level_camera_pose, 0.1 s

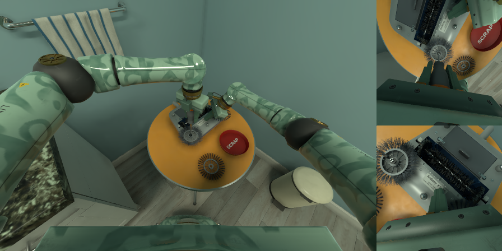R 103 523 458, -52 85 3, -12 -11 99, 0. L 15 395 353, 1 100 2, 82 0 -57, 32. Base. Head 0 52. Camera 1334, 0 79 62, 100 0 0
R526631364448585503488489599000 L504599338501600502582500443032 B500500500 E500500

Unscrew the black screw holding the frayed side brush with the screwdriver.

R526633364449586503487489599000 L504599338502600500545500411000
